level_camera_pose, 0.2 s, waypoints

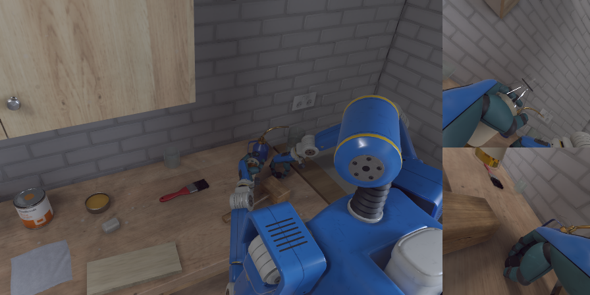R 294 981 1127, 0 100 0, -87 0 50, 20, tips 16 26 125, 24 60 125, 7 63 125. L 182 813 1020, 76 1 65, 64 18 -75, 6, tips 21 -36 122, 25 -69 125, 5 -43 106. Base. Camera 995, 2 59 80, 100 -3 0
R574745532500600500413500550020t500500500i500500500m500500500 L545703505576501565564518425006t500500500i500500500m500500500 B500500500

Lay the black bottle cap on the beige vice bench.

R574744532499600500413499549028t500495500i500504500m500504500 L525705510565506576574518435000t502483495i499505499m500504497
